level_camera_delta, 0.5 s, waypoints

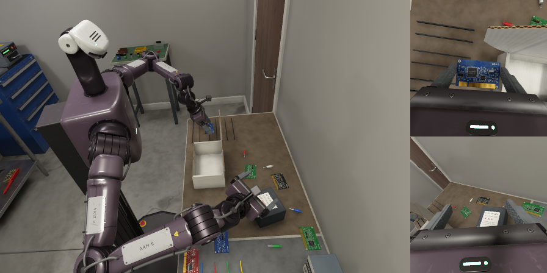R 119 652 473, 59 41 70, 61 33 -72, 110. L -53 793 984, 44 90 3, 7 0 -100, 89. Base. Camera 929, -6 66 75, 100 9 0

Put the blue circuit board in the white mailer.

R636626466461544533500 L509502321500507501494 B500500500
